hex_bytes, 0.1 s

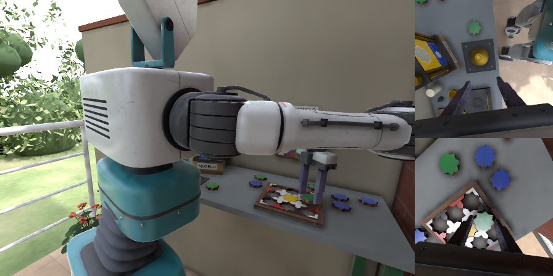R 362 341 629, 0 100 0, 26 0 -96, 57. L -149 200 851, 0 100 0, -48 0 -88, 70. Base. Camera 390, 0 22 98, 100 -2 0

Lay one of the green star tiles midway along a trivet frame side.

8017FF826800800800A1C80080080080080080074C800800800
